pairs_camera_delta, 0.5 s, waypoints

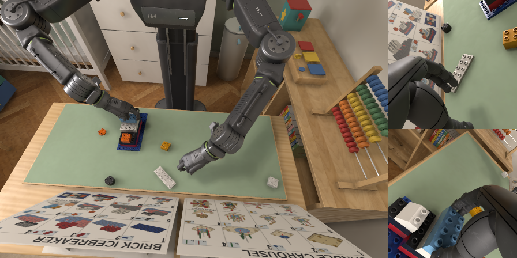R -272 -51 723, -4 51 86, 100 4 2, 57, tips 13 8 105, 19 78 106, 5 78 105, -8 34 48, -18 35 43. L -7 130 637, -3 51 86, 96 -23 17, 50, tips 12 -7 104, 20 -70 105, 6 -71 105, -9 -34 55, -18 -32 50. Base. Camera 700, 3 -51 -86

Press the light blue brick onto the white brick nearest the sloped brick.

R: position x=+2 y=-1 z=+1 rotation rx=+0.4 ry=+0.8 rz=+0.1 grip=-15 thumb thumb_x=+3 thumb_y=+41 thumb_z=-13 index index_x=-1 index_y=-22 index_z=-1 middle middle_x=+0 middle_y=-25 middle_z=-5 ring ring_x=+0 ring_y=+0 ring_z=+0 little little_x=+1 little_y=-1 little_z=+1 | L: position x=+0 y=+0 z=+0 grip=+1 thumb thumb_x=+0 thumb_y=+0 thumb_z=+0 index index_x=+0 index_y=-1 index_z=+0 middle middle_x=+0 middle_y=+0 middle_z=+0 ring ring_x=+0 ring_y=+0 ring_z=+0 little little_x=+0 little_y=+0 little_z=+0 | base forward=+0 left=+0 turn_left=+0.0
